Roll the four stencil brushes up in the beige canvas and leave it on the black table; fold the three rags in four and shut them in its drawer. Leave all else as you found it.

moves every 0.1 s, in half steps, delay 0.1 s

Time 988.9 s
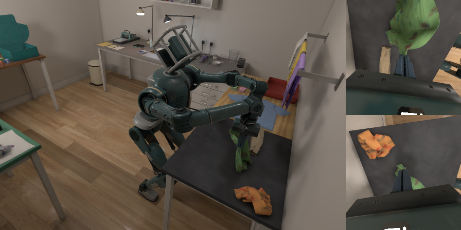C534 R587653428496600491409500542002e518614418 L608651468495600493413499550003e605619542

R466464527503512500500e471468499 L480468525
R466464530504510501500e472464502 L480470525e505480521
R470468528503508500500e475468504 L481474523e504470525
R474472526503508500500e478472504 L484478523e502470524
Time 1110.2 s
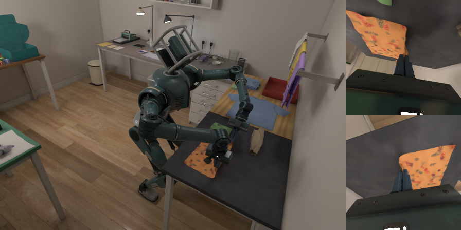C534 R565684422511598517415500553002e484618408 L597683467466576445585500448002e615620570

R468492521 L470492521500502500500
R468500521 L469498522e496482512
R466504523502502501500 L470504521e495478511
R466508523 L469508519502502501500e497486508
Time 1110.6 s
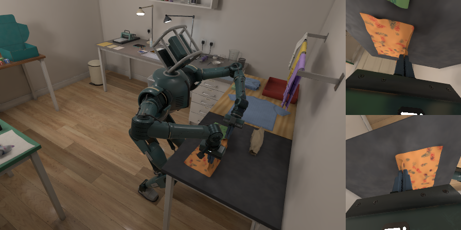C534 R558683427511598517416500554002e477620408 L590682472466576445585500447002e614616573

R468510521e470522498 L469510519
R469514522 L470514521500502500500
R470516521500502500500 L472516519
R470516521 L472516519
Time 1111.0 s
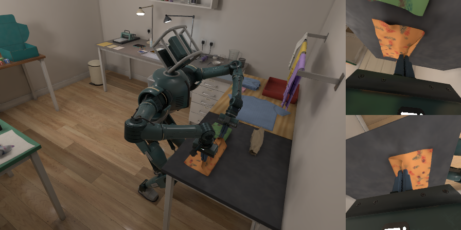C534 R550686432511598517416500555002e471624407 L583685476465576446584500446002e614614575

R472518519 L474518519500502500500
R472522519500502500500 L476522517
R473526517 L477526515
R474528516 L478528514
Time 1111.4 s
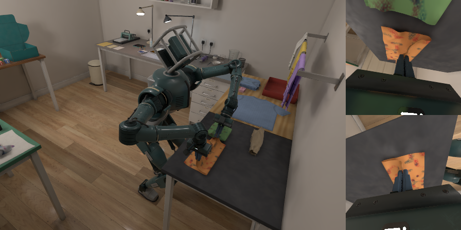C534 R544691436512598517417500556002e465627408 L577690480464576446583500445002e614613574

R477530515 L481528513
R479530515500502500500 L483530513500502500500
R481532513 L482530512
R482530512 L485530511
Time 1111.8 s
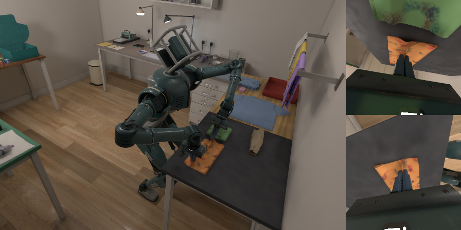C534 R539697440512598517417500556002e462631408 L573696483464576446583500444002e613613572

R486528509 L487526508
R490522507 L491520506
R492516504e494510501 L494516505
R496508502e497510500
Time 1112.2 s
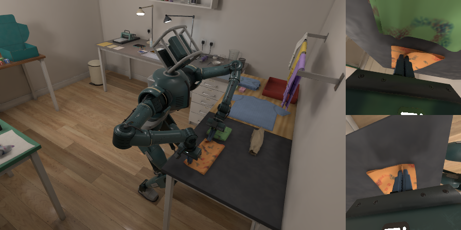C534 R537702441512598517417501556002e460633409 L571701484464576446583500444002e613613569

R497504500
R497504500500502503500
hold
hold
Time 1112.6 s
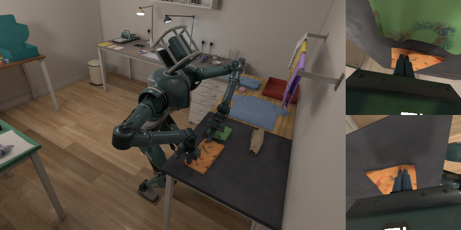C534 R536702441512598516418500557002e460634409 L571701484464576446583500444002e613613569

R497502500502498501510 L496502502503502500510
R494502501503498500518 L495500504503502500518
R492500501 L492496504
R491498506500500500514 L491496506501500498515
